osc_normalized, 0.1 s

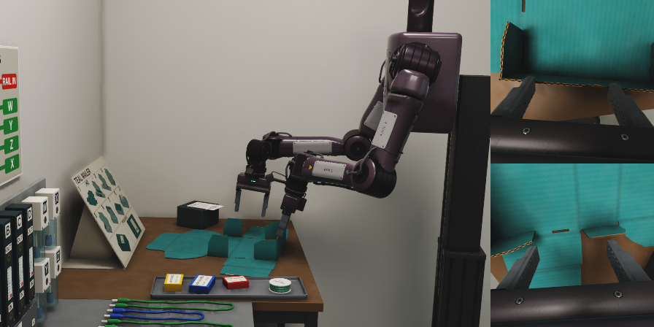R 550 -151 103, 11 0 -99, 99 0 11, 82. L 423 -21 83, 27 0 -96, 0 -100 0, 88. Base. Camera 204 1823 589, 18 -97 -16, -98 -19 3

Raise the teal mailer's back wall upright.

[0.095, 0.000, 0.004, 0.003, -0.029, 0.000, -0.48, 0.000, 0.000, 0.000, 0.000, 0.000, 0.000, -0.59, 0.000, 0.000, 0.000]
